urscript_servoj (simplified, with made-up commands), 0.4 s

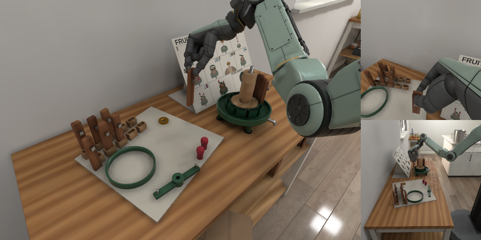R joints 34 33 87 45 -100 -12, 657 -173 255, -7 51 -86, 100 9 -2, 0, tips 19 43 148, 22 67 150, 8 53 76, -13 51 68. Torso joints 696. Base. Camera 231 245 518, 60 -51 -61, -66 -75 -1
servoj([0.5947, 0.5738, 1.5101, 0.7796, -1.7466, -0.2179])
rq_move(255)
set_thumb([0.019, 0.043, 0.148])
set_index([0.022, 0.067, 0.150])
set_middle([0.008, 0.053, 0.076])
set_ring([-0.013, 0.051, 0.068])
set_torso([0.696])
set_base([0.000, 0.000, 0.0000])

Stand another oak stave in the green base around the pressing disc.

servoj([0.7752, 0.5811, 1.5000, 0.8274, -1.8542, -0.3225])
set_thumb([0.021, 0.060, 0.142])
set_index([0.025, 0.051, 0.143])
set_base([0.000, 0.000, 0.0003])
